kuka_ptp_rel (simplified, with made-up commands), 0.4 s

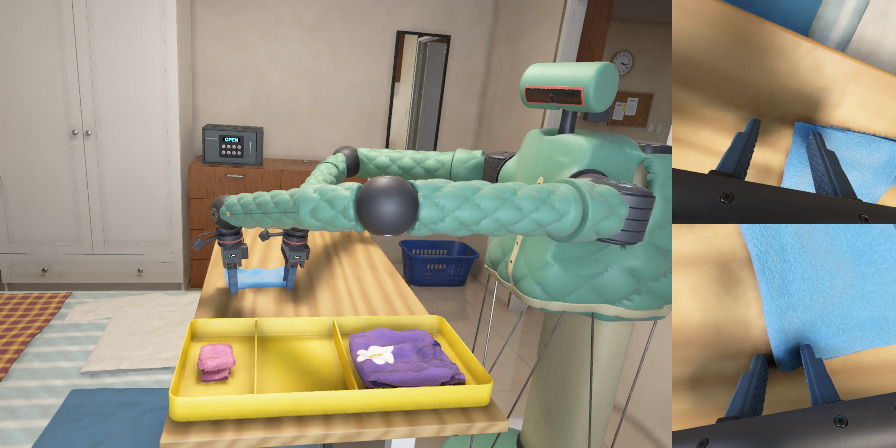R joints 88 36 -98 105 -102 85 63, 767 -109 16, 9 -11 -99, 12 -99 12, 33. L joints 93 10 -107 66 103 -78 -119, 919 -72 21, -7 -1 -100, 13 -99 0, 47. Torso joints 624. Base. Camera 862 1107 546, -17 -95 -28, -98 16 7

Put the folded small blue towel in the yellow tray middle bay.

R: PTP_REL {A1 0.00, A2 -0.03, A3 0.00, A4 -0.06, A5 0.02, A6 0.00, A7 -0.04}
R: GRIP(33.7)
L: PTP_REL {A1 -0.40, A2 -0.59, A3 0.10, A4 -0.63, A5 -0.18, A6 0.05, A7 0.04}
